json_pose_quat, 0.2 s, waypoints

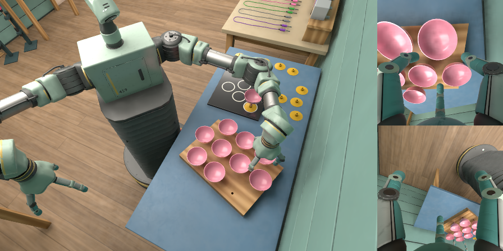R 437 -329 288, 0 0 -100, -57 82 0, 142, tips 0 -82 147, 71 41 147, -71 41 147. L 571 357 133, -1 0 -100, 66 75 -1, 93, tips 0 55 147, 47 -27 147, -47 -27 147. Base. Camera 808 15 952, -52 15 -84, 39 92 -8
{"right": {"position": [0.437, -0.329, 0.288], "rotation": [0.000, -0.300, 0.954, 0.000], "gripper": 0.142, "thumb": [0.000, -0.082, 0.147], "index": [0.071, 0.041, 0.147], "middle": [-0.071, 0.041, 0.147]}, "left": {"position": [0.571, 0.357, 0.133], "rotation": [0.003, -0.352, -0.936, 0.002], "gripper": 0.093, "thumb": [0.000, 0.055, 0.147], "index": [0.047, -0.027, 0.147], "middle": [-0.047, -0.027, 0.147]}, "base": [0.000, 0.000, 0.000]}

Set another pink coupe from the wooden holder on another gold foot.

{"right": {"position": [0.437, -0.330, 0.288], "rotation": [0.001, -0.300, 0.954, 0.000]}, "left": {"position": [0.621, 0.329, 0.131], "rotation": [0.000, -0.381, -0.925, 0.001], "gripper": 0.094, "index": [0.048, -0.027, 0.147], "middle": [-0.048, -0.027, 0.147]}}
